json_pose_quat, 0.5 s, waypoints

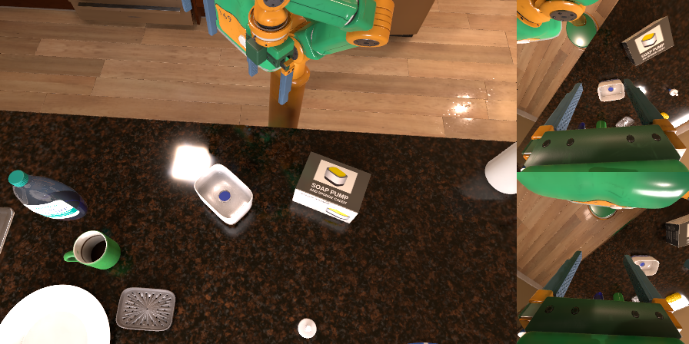R 228 13 1258, 0 0 -100, 0 100 0, 80. L 229 238 1250, 0 0 -100, 0 100 0, 80. Camera 534 564 1842, -26 -30 -92, -76 65 0
{"right": {"position": [0.228, 0.013, 1.258], "rotation": [0.000, 0.000, 1.000, 0.001], "gripper": 0.080}, "left": {"position": [0.229, 0.238, 1.250], "rotation": [0.000, 0.000, -1.000, 0.001], "gripper": 0.080}}

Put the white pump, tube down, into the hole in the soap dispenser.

{"left": {"position": [0.249, 0.253, 1.250], "rotation": [-0.042, 0.050, -0.998, 0.016]}}
